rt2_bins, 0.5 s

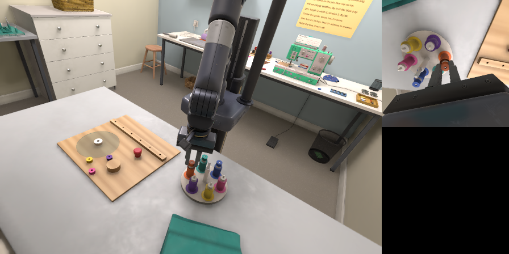R 469 165 77, 0 0 -100, 38 -92 0, 19. Base. Camera 889 354 546, -72 -37 -58, -54 83 14

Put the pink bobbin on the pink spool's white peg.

0 128 128 131 129 128 128 181 128 128 128
